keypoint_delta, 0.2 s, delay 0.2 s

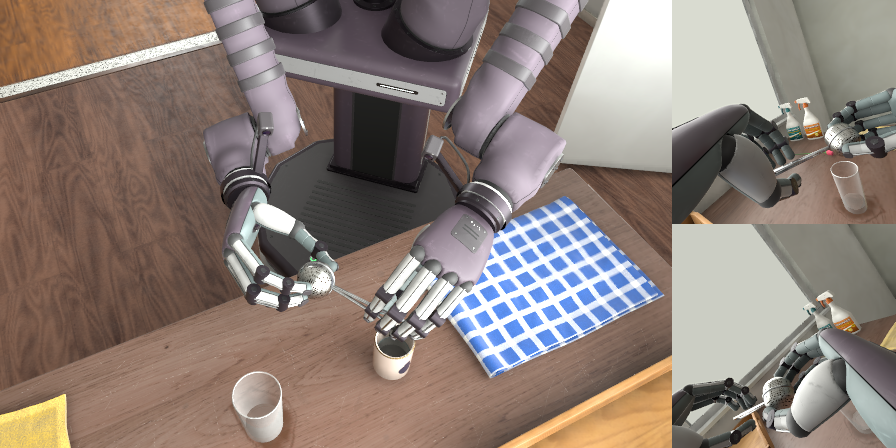R -27 578 384, 78 15 -61, -58 -19 -79, 37, tips 15 13 140, 21 65 141, 4 66 141, -12 59 136, -27 61 121. L 52 591 348, -56 75 -35, 31 59 75, 20, tips 15 -25 139, 21 -59 140, 4 -59 141, -13 -60 136, -28 -62 121. Camera 807, 0 78 63, 100 0 0

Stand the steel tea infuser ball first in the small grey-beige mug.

R500500500492497488509503511t501514498i499493498m501494498r500500500 L508519489473481511479487517t500500500i500500500m500501500r500500500l500500500
